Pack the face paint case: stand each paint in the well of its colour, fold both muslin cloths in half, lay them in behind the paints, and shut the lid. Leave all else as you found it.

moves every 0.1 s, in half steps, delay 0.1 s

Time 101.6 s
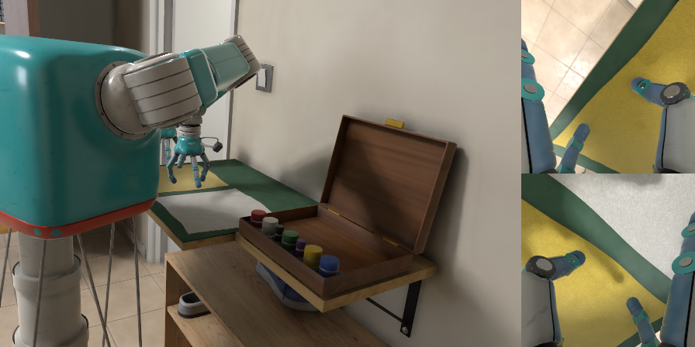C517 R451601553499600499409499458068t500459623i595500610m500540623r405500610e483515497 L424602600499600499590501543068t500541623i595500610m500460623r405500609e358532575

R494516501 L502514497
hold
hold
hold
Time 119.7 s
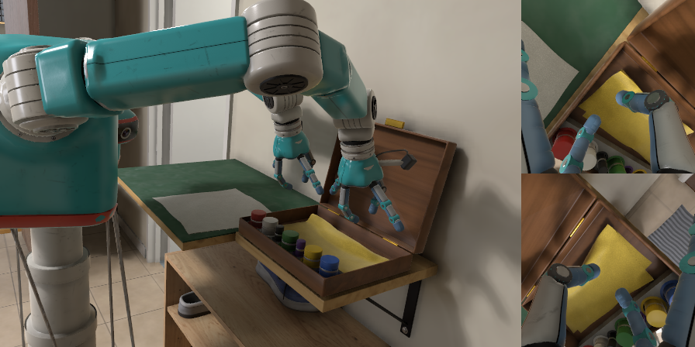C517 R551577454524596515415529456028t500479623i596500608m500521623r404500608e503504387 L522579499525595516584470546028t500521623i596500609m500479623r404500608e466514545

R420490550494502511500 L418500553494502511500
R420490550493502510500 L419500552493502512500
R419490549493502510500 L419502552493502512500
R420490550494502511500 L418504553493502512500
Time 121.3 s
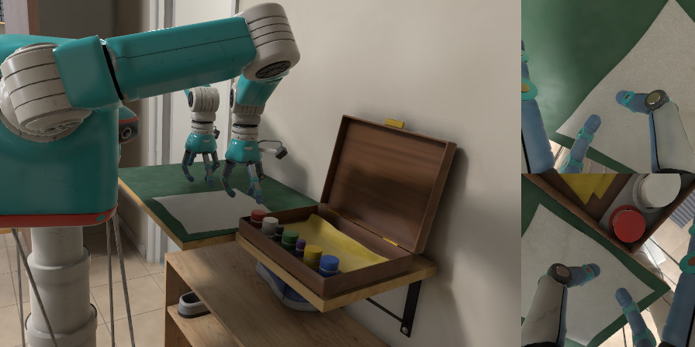C517 R491587493500600500410499457028t500479623i596500608m500521623r404500608e498503427 L461596541500600500590500543028t500521623i596500609m500479623r404500608e427516599

hold
L500498500
hold
Lt500505500m500495500
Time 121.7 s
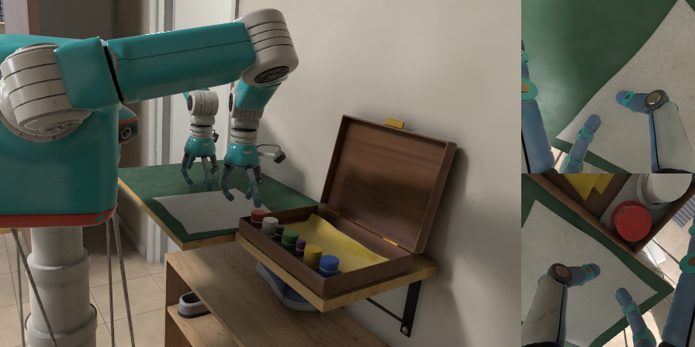C517 R491589494499600499410499457028t500479623i596500608m500521623r404500608e498505429 L461598542499600500590501543028t500521623i596500609m500479623r404500608e427518600

L498500499t500513500m500487500
L500504497t500519500m500481500
L502508497
L502510497t500509500
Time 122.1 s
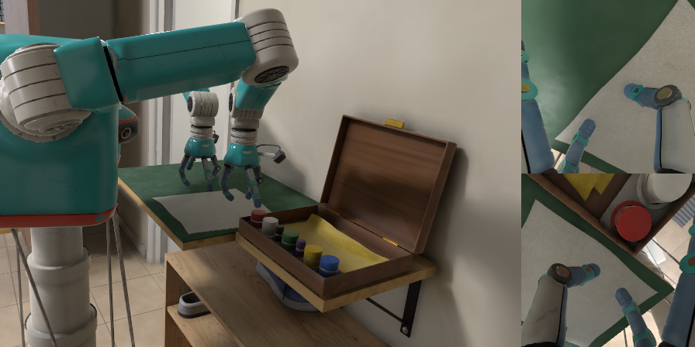C517 R491589494499600499410499457028t500479623i596500608m500521623r404500608e498505429 L461599542499600500590501543055t500535623i596500609m500467623r404500608e427518600

L502512497m500495500
L504514495e512502494
L502512497e508506496
L501510498e504510498
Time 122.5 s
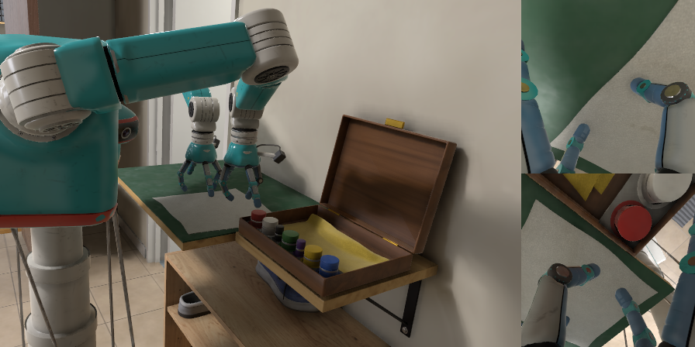C517 R491589494499600499410499457028t500479623i596500608m500521623r404500608e498505429 L462602541499600500590501543067t500540623i596500609m500460623r404500608e429520599

L500508500e504506498
L500504500
L498502499
R498500499
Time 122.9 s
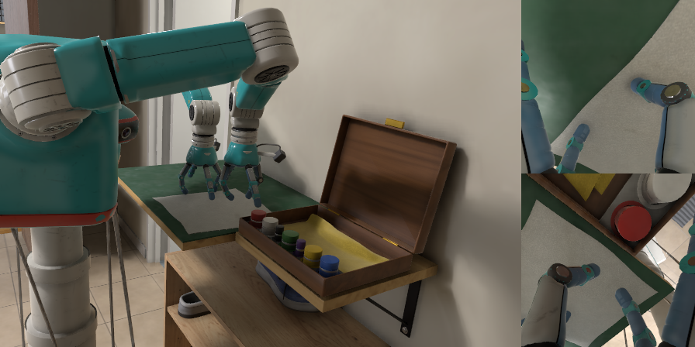C517 R491588494499600499410499457028t500479623i596500608m500521623r404500608e498505429 L463604541499600500590501543068t500540623i596500609m500460623r404500608e430521598

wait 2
L498498499
L498502499
L498504499
L497506500
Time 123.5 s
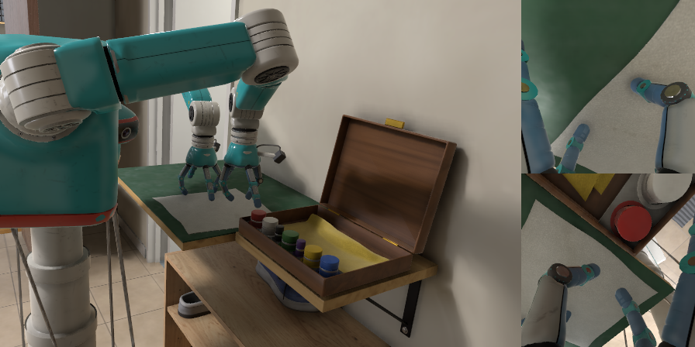C517 R491589494499600499410499457028t500479623i596500608m500521623r404500608e498505429 L463605541499600500590501543068t500540623i596500609m500460623r404500608e430522598

L497506500
L497506500
hold
hold
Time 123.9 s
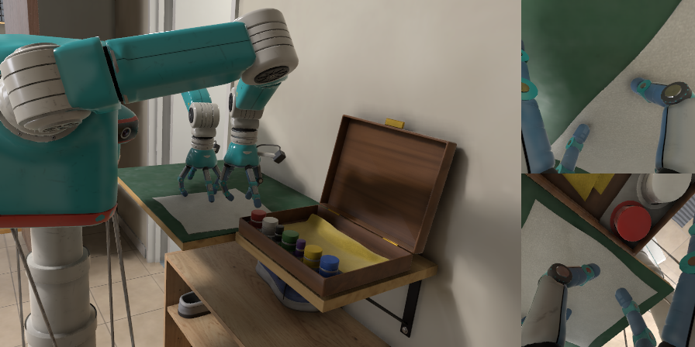C517 R491589494499600499410499457028t500479623i596500608m500521623r404500608e498505429 L463606541500600500590500543068t500540623i596500609m500459623r404500608e430522598

L497508500t500492501m500508501
Lt500489501m500512501
L497510500t500489500
L497514500t500492498m500512498r501500501
Lt500477491i496500503m500534487r504500503
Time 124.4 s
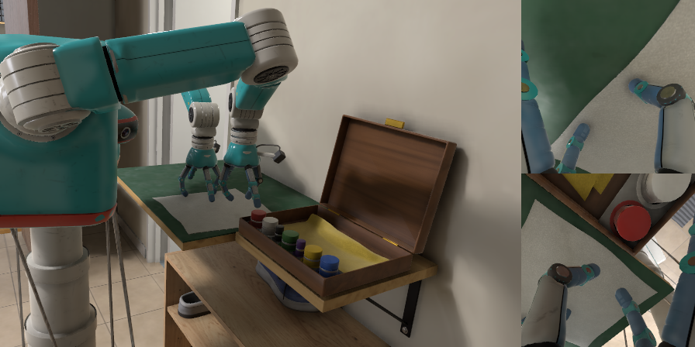C517 R491589494499600499410499457028t500479623i596500608m500521623r404500608e498505429 L463605541500600500590500543065t500538624i596500609m500459624r404500608e430522598

L497516500t500465483i495500504m500549473r505500504
L497514500t500464481i495500504m500549469r505500504
Lt500474486i495500504m500529480r505500504
Lt500486494i495500504m500515495r505500504
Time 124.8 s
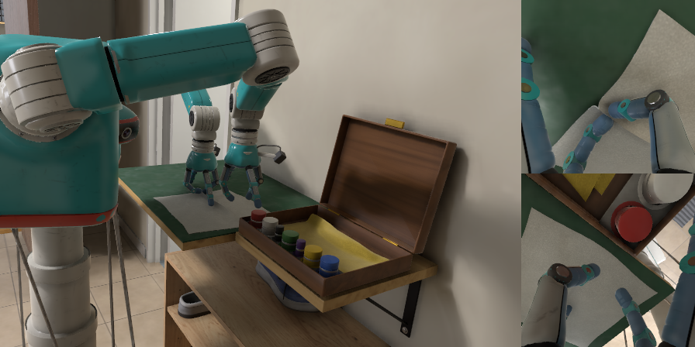C517 R491589494499600499410499457028t500479623i596500608m500521623r404500608e498505429 L463608541499600500590501544000t500510612i591500612m500497607r408500612e430523598

Lt500485493i494500504r506500504
Lt500483490i494500504m500518489r506500504
Lt500481489i494500504m500519488r506500504
Lt500483491i494500503m500515492r506500503
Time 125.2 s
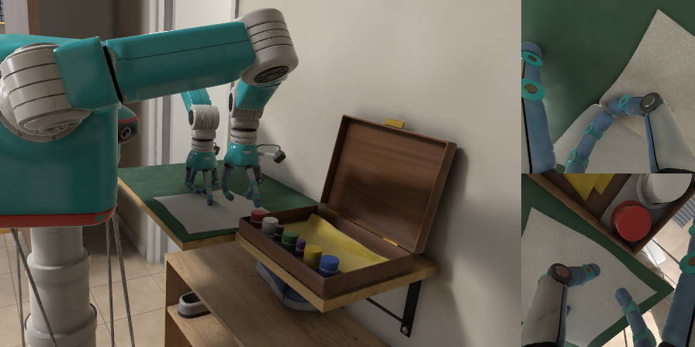C517 R491589494499600499410499457028t500479623i596500608m500521623r404500608e498505429 L463607541500600500590500544000t500510617i585500617m500498612r415500617e430523598

Lt500485493i494500503m500513495r506500503
Lt500485493i495500503m500512495r506500503
Lt500486494i495500502m500511496r505500503
Li496500502m500511496
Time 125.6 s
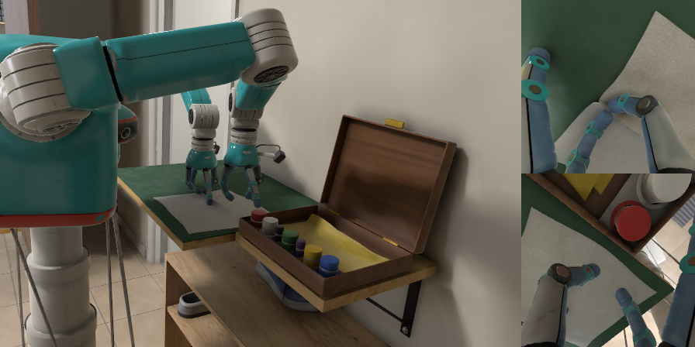C517 R491589494499600499410499457028t500479623i596500608m500521623r404500608e498505429 L463606541500600500590500544000t500509620i579500620m500498615r421500620e430523598

Lt500487494m500511496
hold
Lt500488494m500511495
R495498506t500492500m500509500 L494506501m500511495
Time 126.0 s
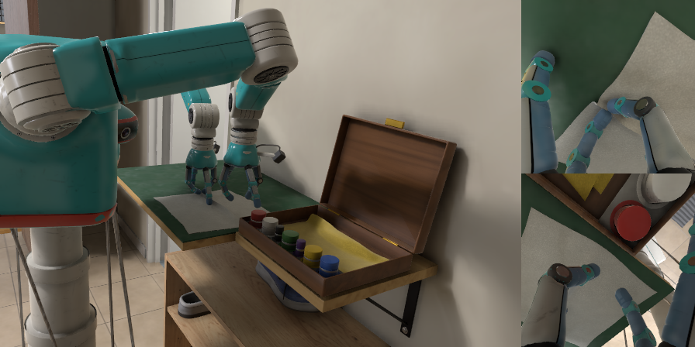C517 R491589494499600499410499457028t500479623i596500608m500521623r404500608e498505429 L463606541500600500590500544000t500508621i575500622m500496617r423500621e430522598

R486498519t500483500m500517500 L492498507t500489494
R476496529500502500500t500482500m500519500 L486494515
R466496535t500487500 L480494527
R464498538501502498500 L475496534
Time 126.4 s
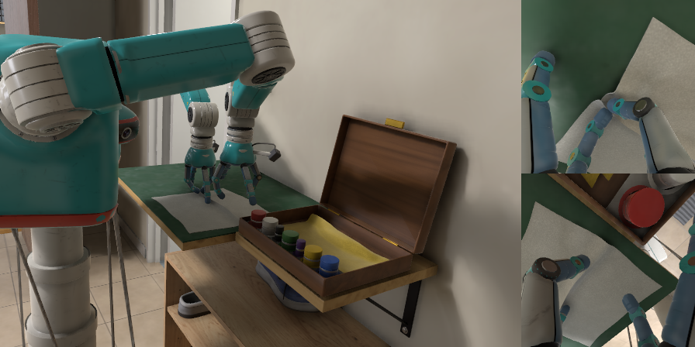C517 R487589498499600499410499457059t500463623i596500608m500536623r404500608e497506432 L461606543499600500590501543000t500508622i575500622m500497618r424500622e428522599

R465502536 L475496534
R470512533 L476496532
R476526525 L478498533
R484534518500502500500 L477498530
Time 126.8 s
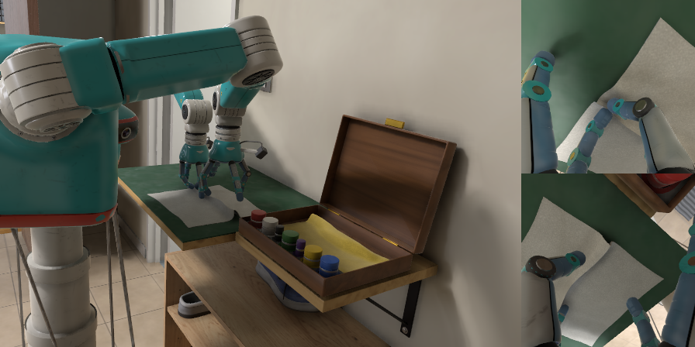C517 R480591506499600500409499458068t500460623i596500608m500540623r404500608e492507441 L456605551499600500590501544000t500508622i575500622m500497619r424500622e420520603

R490536510 L481498526
R496526505 L487498518
R499510502
hold
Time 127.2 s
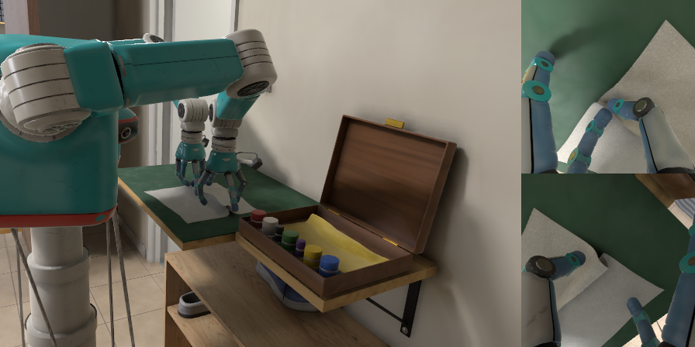C517 R479598508499600499409499459068t500460623i596500608m500541623r404500608e491513445 L453605556499600500590501544000t500508622i575500622m500497619r424500622e413519606

hold
R494510501
R492522504
R492528504
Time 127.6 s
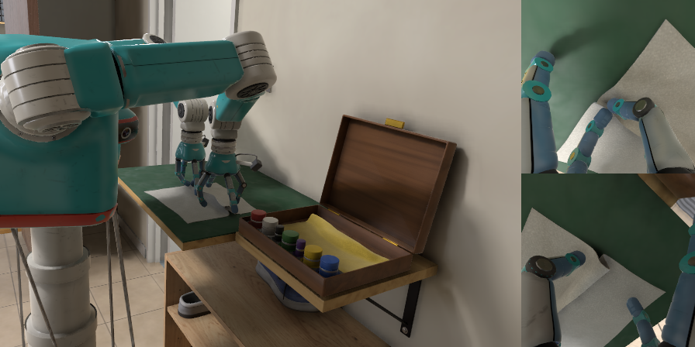C517 R478599508499600499409499459068t500460623i596500608m500541623r404500608e491513445 L453605556499600500590501543000t500508622i575500622m500497619r424500622e413519606

R495526504
R497514500
hold
R498498499
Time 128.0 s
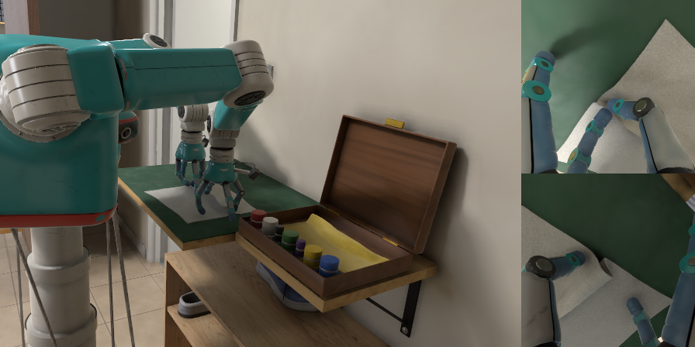C517 R478604509499600499409499459068t500460623i596500608m500541623r404500608e490517447 L453605556499600500590501544000t500508622i575500622m500497619r424500622e413519606

hold
hold
R498500499
R498504499
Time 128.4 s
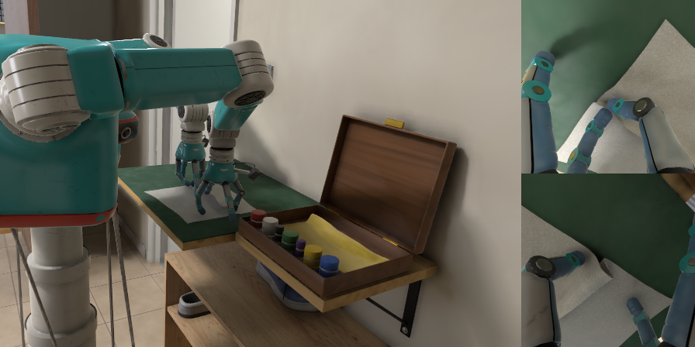C517 R478604509499600499409499459068t500460623i596500608m500541623r404500608e490517447 L453605556499600500590501544000t500508622i575500622m500497619r424500622e413519606

R497506500
R497506500
R498506499
R498506499
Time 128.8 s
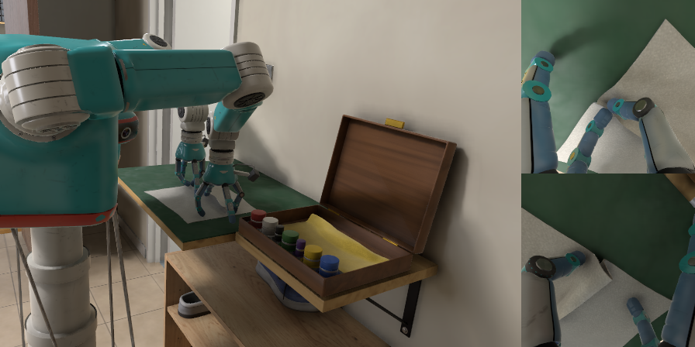C517 R478605509499600500409499459068t500460623i596500608m500541623r404500608e490518447 L453605555499600500590501544000t500508622i575500622m500497619r424500622e413519606

hold
hold
R498508499t500508500m500492500
R498510499t500512500m500488500
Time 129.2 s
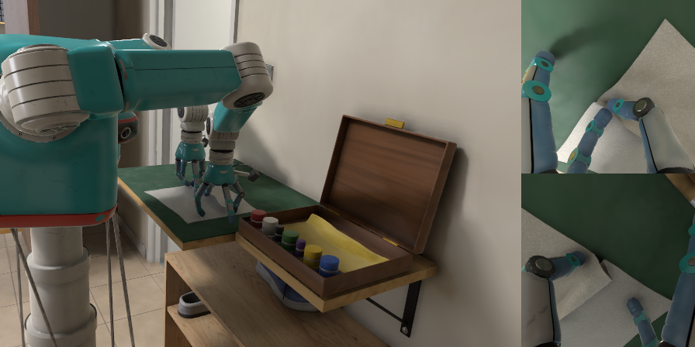C517 R478605509499600500409499459068t500460623i596500608m500541623r404500608e490518447 L453605555499600500590501544000t500508622i575500622m500497619r424500622e413519606

hold
R498512499t500508498i499500501m500488498r501500501
R497514498t500523492i496500504m500466488r503500502
R497516498t500534483i495500504m500451473r504500504
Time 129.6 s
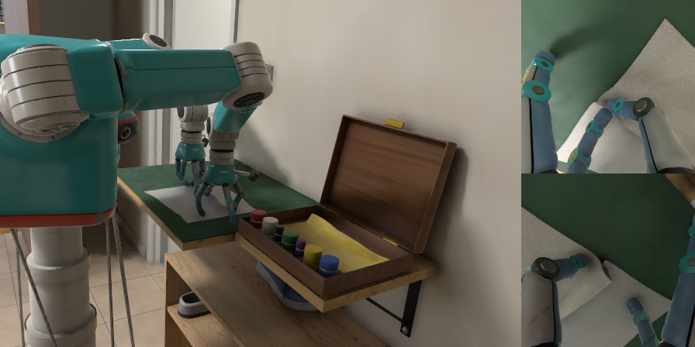C517 R478605509499600500409499459063t500464623i596500609m500540623r404500608e490518447 L453605555499600500590501544000t500508622i575500622m500497619r424500622e413519606

Rt500536481i495500504m500453471r505500504
Rt500527485i495500504m500472481r505500504
Rt500515494i495500504m500486496r505500504
Rt500516493i494500504m500485495r505500504
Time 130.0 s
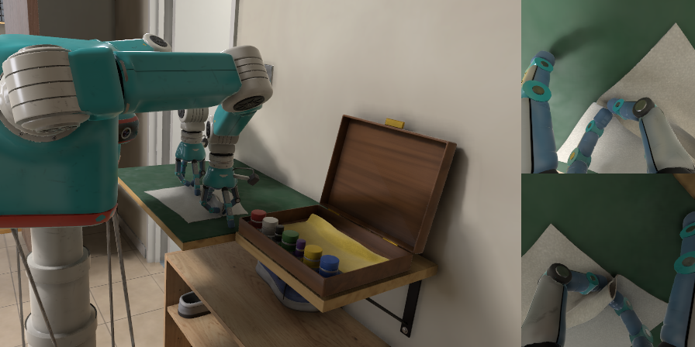C517 R478607509499600500409499459000t500490614i590500613m500503608r409500613e490519447 L453605556499600500590501544000t500508622i575500622m500497619r424500622e413519606

Rt500518490i494500504m500483491r506500504
Rt500521486i494500504m500480486
Rt500519489i494500503m500483490r506500504
Rt500517491i495500503m500486494r506500503
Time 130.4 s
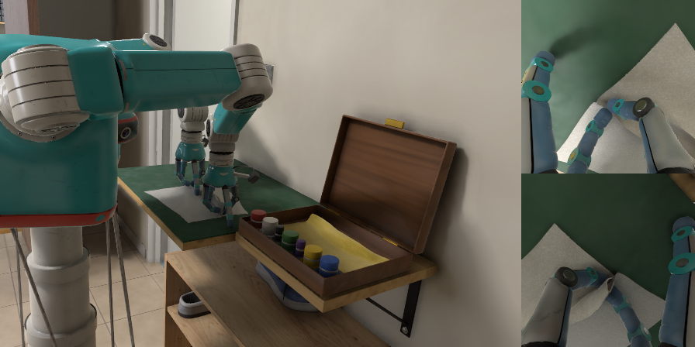C517 R478606509500600500409500459000t500490618i584500618m500502612r415500617e490519447 L453605555499600500590501544000t500508622i575500622m500497619r424500622e413519606

Rt500516492m500488495r506500503
Rt500515493i496500502m500489496
Ri497500501m500489497r505500502
Rt500514493i498500501m500490497r504500502
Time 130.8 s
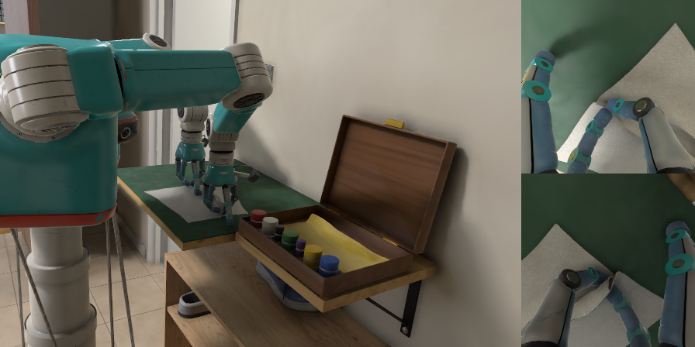C517 R478606509500600500409500459000t500490621i579500621m500502614r421500620e490518447 L453605555499600500590501544000t500508622i575500622m500497619r424500622e413519606

Rt500513493i498500501m500490497
Rt500513493i498500501
hold
Rm500490496
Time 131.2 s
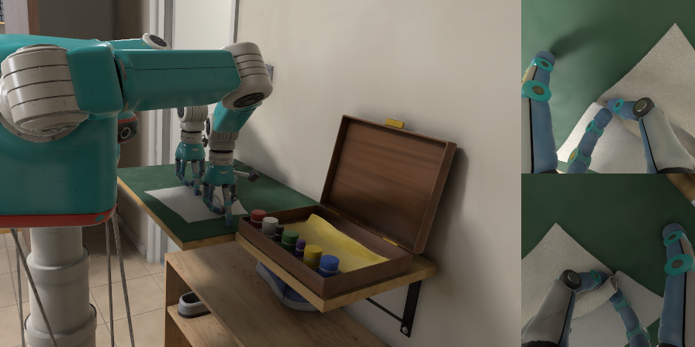C517 R478606509500600500409500459000t500491622i576500622m500503616r424500622e490518447 L453605555499600500590501544000t500508622i575500622m500497619r424500622e413519606

Rt500512493
Rm500490496
hold
hold
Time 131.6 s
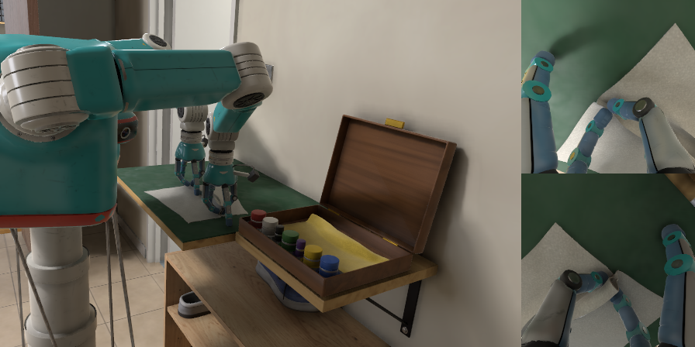C517 R478606509500600500409500459000t500491622i576500622m500504617r424500622e490518447 L453605555499600500590501544000t500508622i575500622m500497619r424500622e413519606

hold
hold
hold
hold
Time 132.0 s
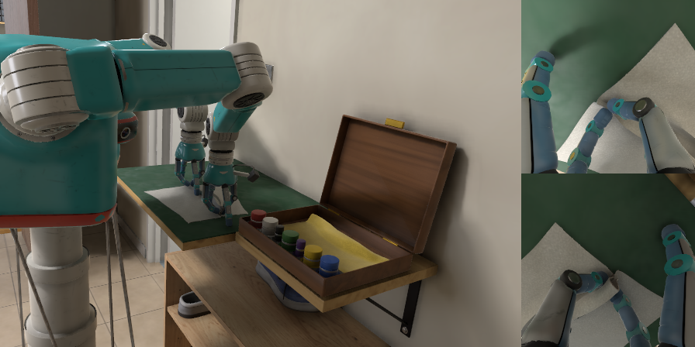C517 R478606509500600500409500459000t500491622i576500622m500504617r424500622e490518447 L453605555499600500590501544000t500508622i575500622m500497619r424500622e413519606

Rt500511494
hold
hold
hold
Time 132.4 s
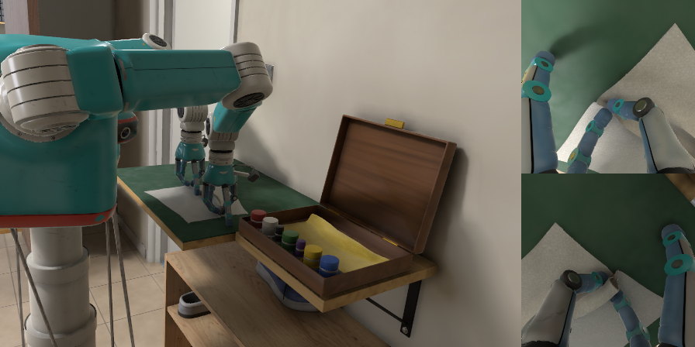C517 R478606509500600500409500459000t500491622i576500622m500504617r424500622e490518447 L453605555499600500590501544000t500508622i575500622m500497619r424500622e413519606

hold
hold
hold
hold
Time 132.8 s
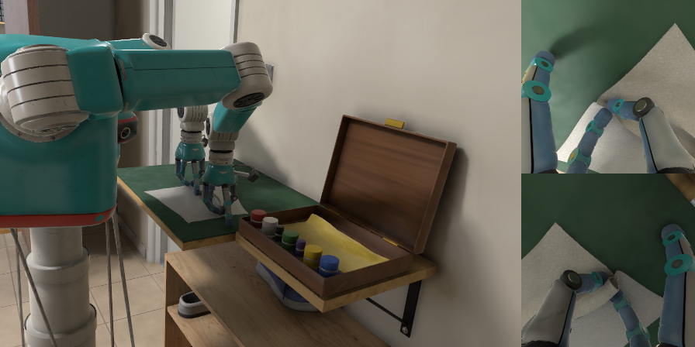C517 R478606509500600500409500459000t500491622i576500622m500504617r424500622e490518447 L453605555499600500590501544000t500508622i575500622m500497619r424500622e413519606

hold
hold
hold
R498502499 L500490503
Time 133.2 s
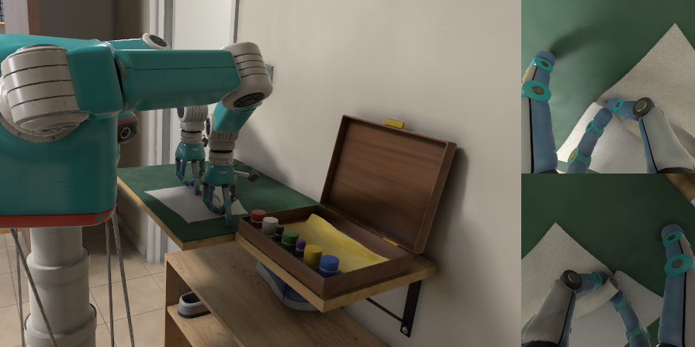C517 R478606509500600500409500459000t500491622i576500622m500504617r424500622e490518447 L453605555499600500590501544000t500508622i575500622m500497619r424500622e413519606

R498488499 L500480503
R500476500t500512493 L500474500
R500466500 L498472499
R498464499 L498474499
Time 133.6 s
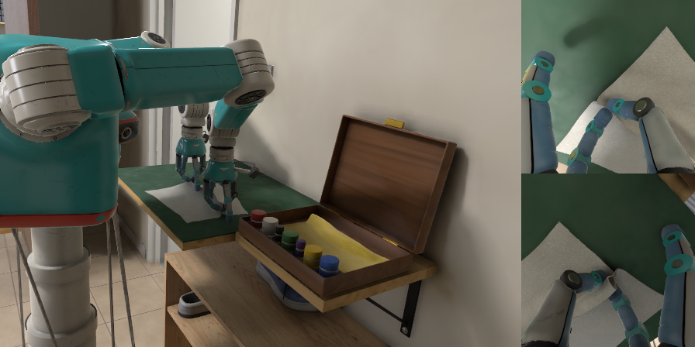C517 R478602509499600499409499459000t500490623i576500622m500502618r424500622e490517446 L453602556499600500590501543000t500508622i575500622m500497619r424500622e411517606

R497468500t500513492 L500478500
R500482500 L500486500
R498492499
hold
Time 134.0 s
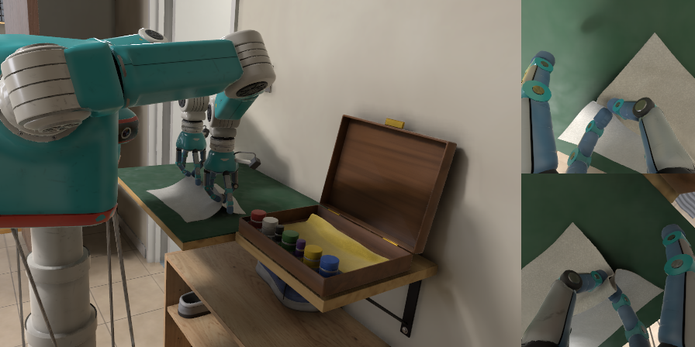C517 R478598509499600500409499459000t500490623i576500622m500502618r425500622e490513445 L453598556499600500590501543000t500508622i575500622m500497619r424500622e410515606

hold
hold
R500482500 L498482499e500484497
R500462500 L498462499
R500442500 L498442499500498500500
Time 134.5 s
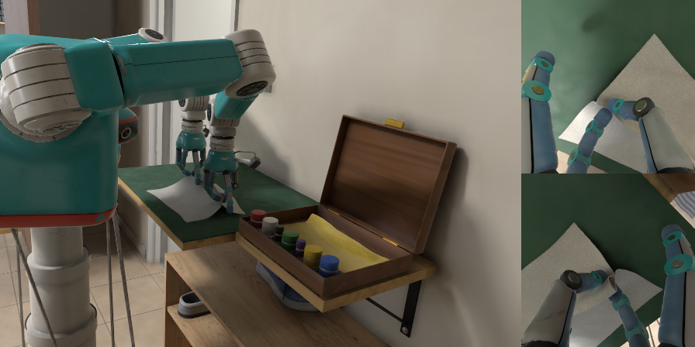C517 R478596509499600499409499459000t500490623i576500622m500502618r425500622e490512445 L453597556499600500590501544000t500508622i575500622m500497619r424500622e410513606

R498430499 L498430499
R498424499 L501424498
R502422497 L502422497
R509424492 L510424490
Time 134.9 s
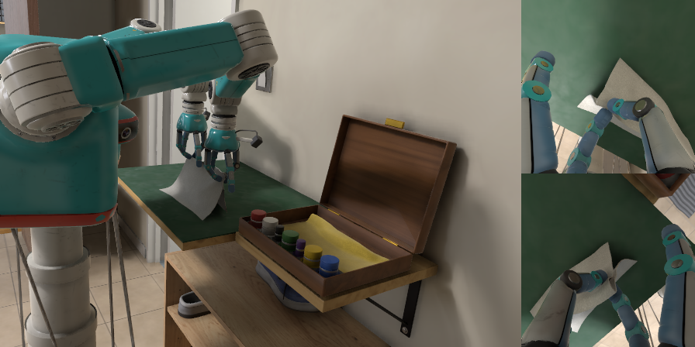C517 R478582509499600500409499459000t500490623i576500622m500502618r425500622e490504443 L453583556499600500590501544000t500508622i575500622m500497619r424500622e406507605

R516426482 L517426480
R531436466 L529436464
R544448451499498502500 L541450451500498500500e561476475
R554466441 L553468439e580482467
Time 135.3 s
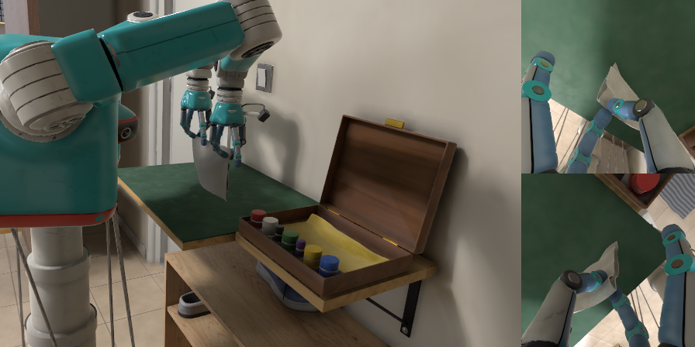C517 R482567505500600500409500458000t500490623i576500622m500502618r425500622e491496436 L457568551499600500590501544000t500508622i575500622m500497619r424500622e408501603

R561482435500498500500 L557482433500498500500e587490460
R563492432500498500500 L560490430500498500500e589496454
R563494429499498502500 L560494430500498500500e585498449
R563494429 L560494430500498500500
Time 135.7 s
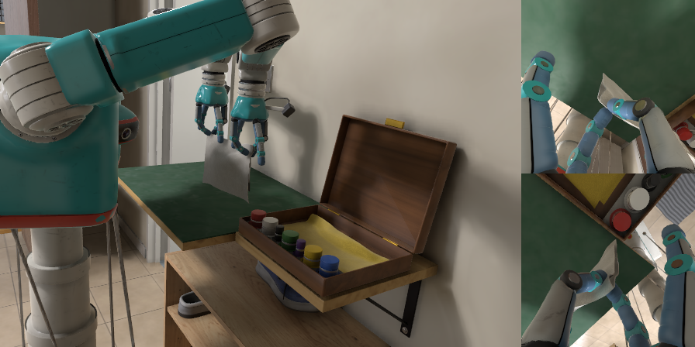C517 R495562491499600500410499457000t500490623i576500622m500502618r425500622e497493421 L469563537499600500589501546000t500508622i575500622m500497619r424500622e427498594

R561496431500498500500 L560494430498498499500
R563494432500496500500 L560494430500496497500
R563494432 L558494429
R563494429498498499500 L558494429500498500500
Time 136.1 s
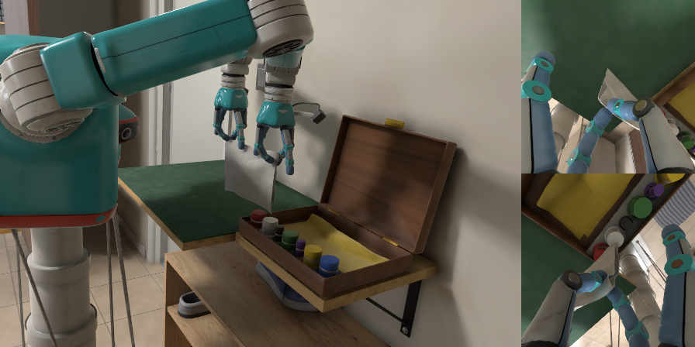C517 R509562476499600500411499455000t500490623i576500622m500502618r425500622e501494406 L483562522499600500588501547000t500508622i575500622m500497619r424500622e443498582

R561494431498498499500 L560494430500498500500
R563494432500498500500 L560494430
R561494431500498500500 L558494429500498497500
R561494431498498499500 L557494430
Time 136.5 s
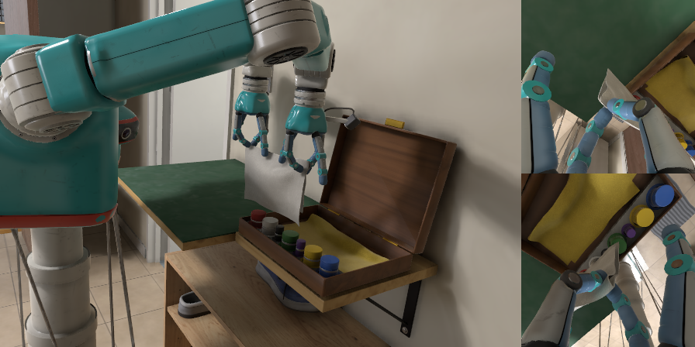C517 R523561461499600500411499454000t500490623i576500622m500502618r425500622e502496394 L496562506498600500587502549000t500508622i575500622m500497619r424500622e456500565

R561494431 L559496431500498500500
R560498433500498500500e496506465 L559498431500496500500
R558504436500496500500 L553504435
R540524457 L538524456
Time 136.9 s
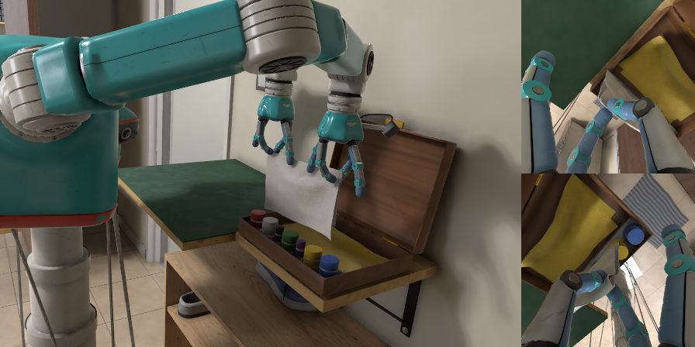C517 R537561446499600499412499452000t500490623i576500622m500502618r425500622e501498385 L509561491498600500586502550000t500508622i575500622m500497619r424500622e464503546

R520544480 L520546480500500497500
R508552496501500498500 L506552495501500496500
R502552501502500497500 L500552500501500496500
R499548502503500492500 L502548501502500494500
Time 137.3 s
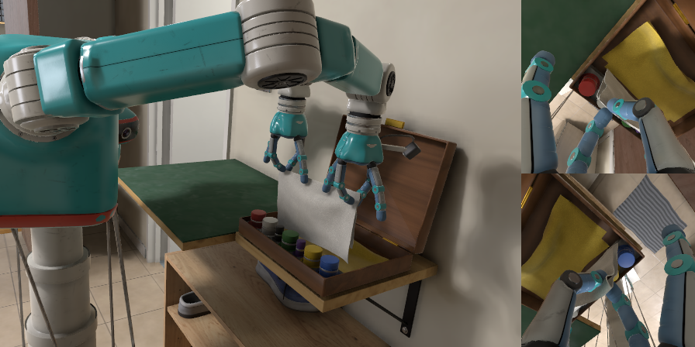C517 R544569440499600500413499451000t500490623i576500622m500502618r425500622e502503383 L515570485499600500586501551000t500508622i575500622m500497619r424500622e466509537

R500546503504500491500 L505546504504500491500
R510544507507502488500 L513544512507502488500
R519542514509504484500 L524544518509504484500
R526540519509506484500 L533542522509506484500
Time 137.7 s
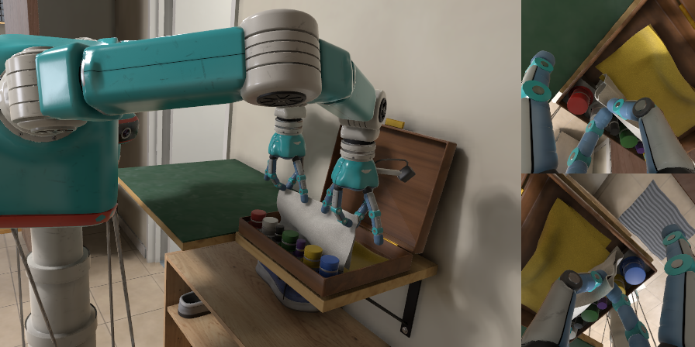C517 R545580441506600503412507452000t500490623i576500622m500502618r425500622e503508382 L517581486505600503586494550000t500508622i575500622m500497619r424500622e467514538

R527538520509506484500 L538540526509506484500
R530538520510506483500 L538538529510506483500
R529540522510506483500 L538538529510506483500
R527540520510506483500 L538538526510506483500
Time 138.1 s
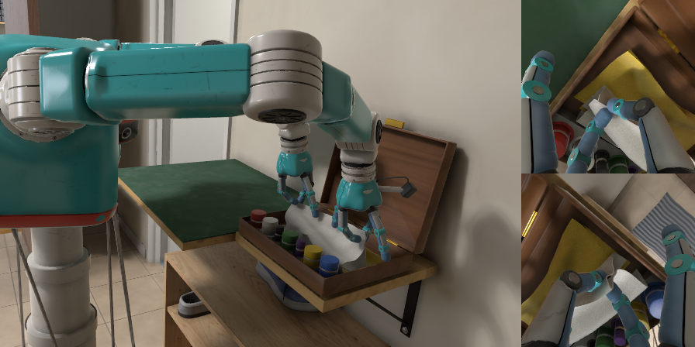C517 R552589446518598510412520457000t500489623i576500622m500502618r425500622e505514384 L526590492517598510587480546000t500508622i575500622m500497619r424500622e468518537

R527538520510504483500 L538538526510506483500
R525534516509504484500 L533532522509506484500
R519526514507504488500e504514518 L525524516507504488500
R510512507e502504511 L513512510503502492500
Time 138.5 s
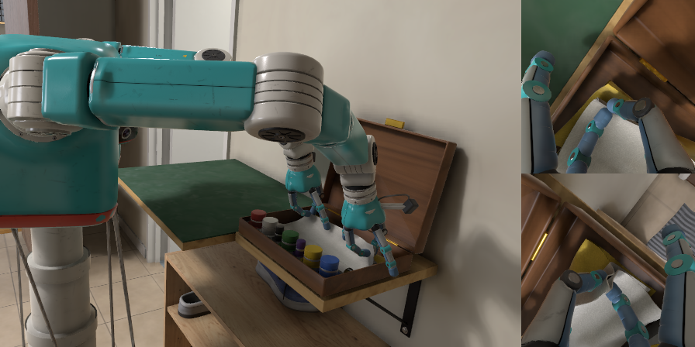C517 R558598450529594516414533462000t500489623i576500622m500502617r425500622e506520387 L535599498530594516585467540000t500508622i575500622m500497619r424500622e468524535

R500500503502500497500
hold
hold
hold
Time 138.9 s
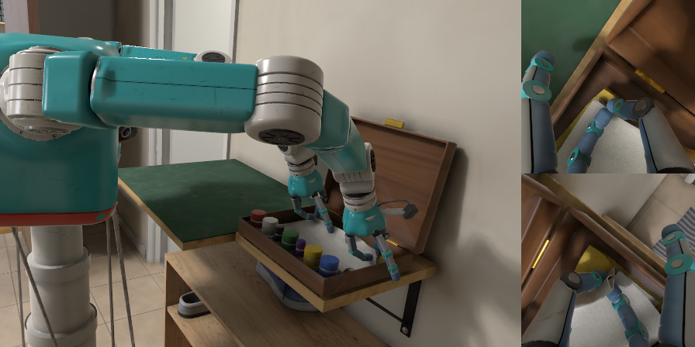C517 R560600451533593517414537464000t500489623i576500622m500502617r425500622e506520388 L536601499533593517585463539000t500508622i575500622m500497619r424500622e468525534

hold
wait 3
R500496503t500513493i501500500m500492496r499500500 Li501500500m500510494
R503496502t500506496i507500496m500500499r493500496 Lt500496497i507500496m500502498r493500496
R505498504t500496499i515500491m500512504r486500492 L502498501t500507500i516500490m500490503r485500491
